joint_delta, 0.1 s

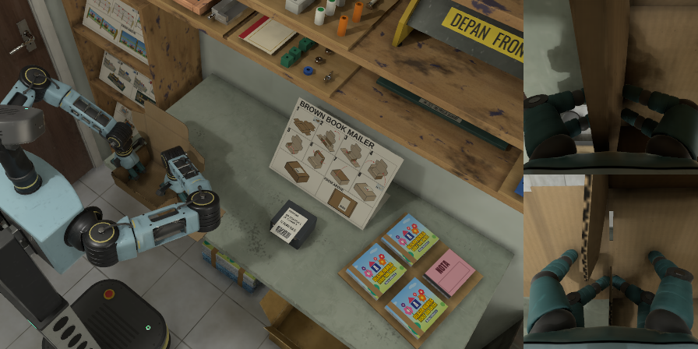R joints 82 30 -107 95 83 -72 -23, 443 -99 16, -4 -1 -100, -1 100 -1, 94, tips 21 -52 132, 19 58 132, -19 7 126, -19 -7 125. L joints 92 32 -121 106 -97 61 -15, 413 114 6, 0 0 -100, 1 -100 0, 19, tips 19 19 108, 19 -16 106, -19 -16 106, -19 21 110. Torso joints 776. Base. Camera -183 -880 1541, 48 33 -82, 61 -79 4

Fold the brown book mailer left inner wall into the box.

R495502496501490512499486t499508501i500490502m500488493r500512493 L500503501500502499498481t500493497i500507498m500505498r500496496 B500500500
